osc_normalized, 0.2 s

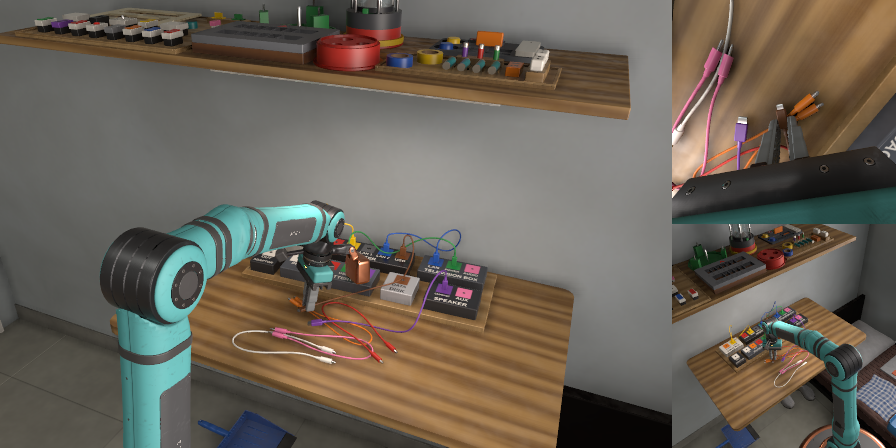R 635 130 20, -15 9 -99, 50 86 0, 12. Base. Camera -248 -594 864, 71 52 -48, 59 -81 1

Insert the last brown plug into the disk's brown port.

[0.001, -0.001, 0.027, 0.000, 0.000, 0.000, 1.00, 0.000, 0.000, 0.000]
